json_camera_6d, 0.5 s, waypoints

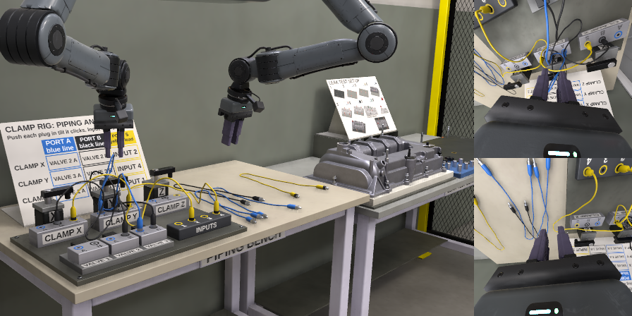R -20 -53 1613, -19 91 36, -64 16 -75, 21. L -315 -17 1433, -8 90 44, -97 4 -24, 20. Base. Camera 537, 2 -97 -22
{"right": {"position": [-0.020, -0.053, 1.613], "rotation": [0.741, 0.375, -0.557, -0.643, 0.160, -0.749], "gripper": 0.021}, "left": {"position": [-0.315, -0.017, 1.433], "rotation": [0.230, 0.441, -0.868, -0.970, 0.035, -0.239], "gripper": 0.020}, "base": [0.000, 0.000, 0.000]}

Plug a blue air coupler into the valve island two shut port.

{"right": {"position": [-0.021, -0.052, 1.611], "rotation": [0.741, 0.374, -0.557, -0.643, 0.159, -0.749], "gripper": 0.021}, "left": {"position": [-0.315, -0.016, 1.431], "rotation": [0.230, 0.440, -0.868, -0.970, 0.034, -0.239], "gripper": 0.020}, "base": [0.022, -0.025, -0.027]}
